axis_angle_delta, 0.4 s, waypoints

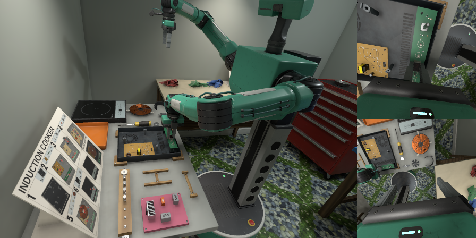R 488 -368 484, 0 0 -100, 0 -100 0, 110. L 491 -26 70, -1 0 -100, -100 0 1, 17. Base. Camera 725 764 661, -27 -82 -50, -96 25 12

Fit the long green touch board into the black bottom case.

right position: 0.0 0.0 0.0; rotation: -0.67 -0.74 0.03 0.1
left position: 0.0 0.0 -0.3; rotation: -0.89 -0.40 -0.22 0.1; gripper: 0.0
base: 0.0 0.0 0.0
